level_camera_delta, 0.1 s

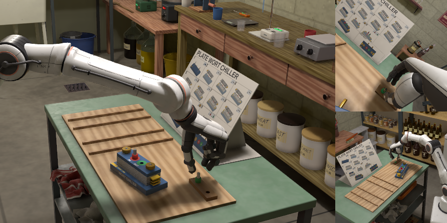R 115 724 1277, -2 100 0, 84 1 54, 33, tips 21 39 177, 34 93 178, 9 94 178, -14 57 94, -30 55 85. Base. Camera 806, 1 40 92, 100 -3 0

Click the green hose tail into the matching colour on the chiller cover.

R499503500500500500501t500500500m499500499r500501499l500500500 B500500500
